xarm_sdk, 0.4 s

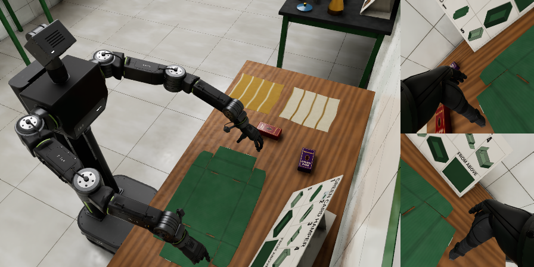R 735 -258 923, -9 0 -100, 100 2 -9, 61, tips 13 -10 103, 13 89 104, 5 37 62, -8 34 55, -18 33 50. L 725 277 923, -9 -1 -100, -100 -1 9, 81, tips 13 11 103, 18 -89 104, 3 -89 105, -11 -90 102, -24 -88 86. Base. Camera 1017 -612 2075, -34 56 -75, 89 45 -7
right.set_servo_cartesian([734.6, -258.4, 922.5, -175.0, 0.2, 91.0])
right.set_gripper_position(640)
right.move_thumb(12.7, -10.5, 103.3)
right.move_index(12.9, 88.9, 103.9)
right.move_middle(5.0, 36.6, 62.4)
right.move_ring(-8.2, 33.8, 55.4)
right.move_little(-18.1, 32.8, 50.0)
left.set_servo_cartesian([725.4, 276.5, 923.0, 175.0, -0.3, -89.5])
left.set_gripper_position(850)
left.move_thumb(12.7, 10.6, 103.2)
left.move_index(17.7, -89.3, 104.1)
left.move_middle(3.5, -89.4, 105.4)
left.move_ring(-10.5, -90.1, 102.1)
left.move_little(-23.6, -87.9, 85.7)
base.move(0.0, 0.0, 0.0)

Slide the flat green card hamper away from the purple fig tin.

right.set_servo_cartesian([734.5, -258.9, 904.8, -175.0, 0.2, 90.9])
right.set_gripper_position(639)
right.move_thumb(12.7, -10.5, 103.5)
right.move_middle(5.0, 36.6, 62.5)
right.move_ring(-8.3, 33.8, 55.5)
right.move_little(-18.0, 32.8, 50.1)
left.set_servo_cartesian([724.9, 276.7, 905.3, 175.0, -0.2, -89.4])
left.move_thumb(12.6, 10.3, 103.3)
left.move_index(17.7, -89.0, 104.3)
left.move_middle(3.1, -88.7, 105.6)
